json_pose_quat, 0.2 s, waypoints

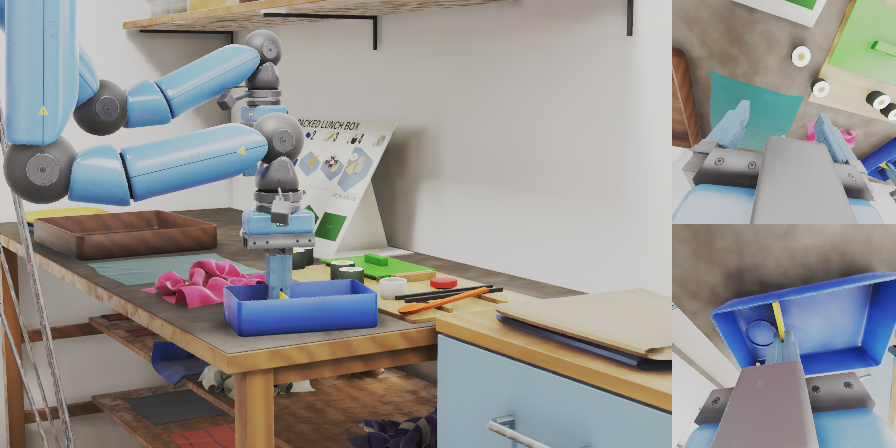R 353 -300 41, 0 0 -100, 95 -31 0, 3. L 592 150 178, 0 0 -100, 0 -100 0, 94. Base. Camera -428 -1612 344, 55 82 -13, 83 -56 -1
{"right": {"position": [0.353, -0.300, 0.041], "rotation": [0.001, -0.809, -0.588, 0.001], "gripper": 0.003}, "left": {"position": [0.592, 0.150, 0.178], "rotation": [0.000, -1.000, 0.000, 0.000], "gripper": 0.094}, "base": [0.000, 0.000, 0.000]}

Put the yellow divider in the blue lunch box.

{"right": {"position": [0.353, -0.301, 0.031], "rotation": [0.001, -0.812, -0.584, 0.000], "gripper": 0.000}, "left": {"position": [0.593, 0.149, 0.178]}}
